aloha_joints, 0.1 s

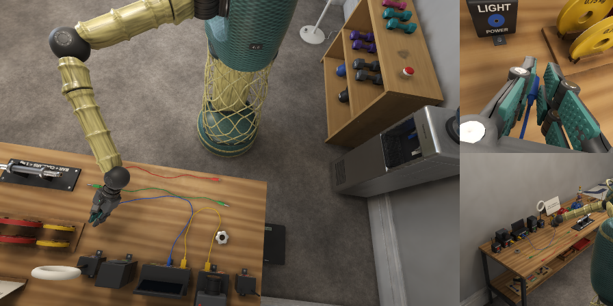R joints 84 66 70 86 34 54 94, 852 -679 88, 54 -50 -67, -68 -73 0, 13. Torso joints 744. Base. Camera 963 -250 1055, -36 13 -92, 8 99 11
[1.463, 1.151, 1.219, 1.506, 0.585, 0.944, 1.644, 0.12, 0.744, 0.000, 0.000, 0.000]

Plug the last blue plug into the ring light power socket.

[1.446, 1.171, 1.207, 1.509, 0.469, 0.805, 1.633, 0.06, 0.744, 0.000, 0.000, 0.000]
